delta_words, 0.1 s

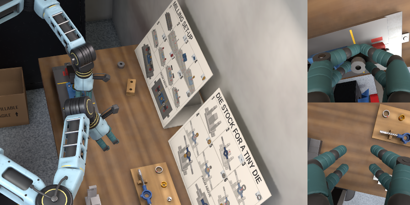R -35 1352 974, 37 90 21, 50 -1 -87, 38, tips 19 -27 131, 19 27 131, -19 27 131, -19 -27 131. L -131 1444 1214, 0 100 0, 1 0 -100, 0, tips 19 7 127, 19 -4 125, -19 -21 131, -19 19 130. Base. Camera 2387, 7 76 64, 100 -8 0

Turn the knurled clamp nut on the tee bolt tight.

R right 0 tipaway 0 open 1t500500499i500500500m500501500r500500500 L left 2 near 3 cw 7 open 9t500507503i500491504m500503499r500499500 B500500500
